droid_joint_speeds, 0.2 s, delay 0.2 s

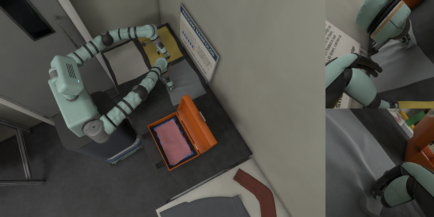R joints 102 7 -117 35 -115 115 -78, 595 -91 11, 0 -1 -100, -9 -100 1, 0, tips 14 41 100, 18 47 103, 3 52 103. L joints 86 37 -57 54 123 -80 -18, 651 90 126, 0 0 -100, -36 93 0, 59, tips 12 -4 104, 18 -76 105, 3 -76 105. Torso joints 225. Base. Camera 313 -643 1319, 11 32 -94, 86 -51 -7

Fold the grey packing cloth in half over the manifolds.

[0.00, 0.00, 0.00, -0.01, 0.00, 0.00, -0.01, 1.00, 0.002, 0.063, -0.020, -0.003, -0.033, -0.009, 0.000, -0.021, -0.006, 0.00, -0.01, 0.00, -0.01, 0.00, 0.00, 0.00, 0.26, 0.000, 0.000, 0.000, 0.000, 0.000, 0.000, 0.000, 0.000, 0.000, 0.000, 0.000, 0.000, 0.00]
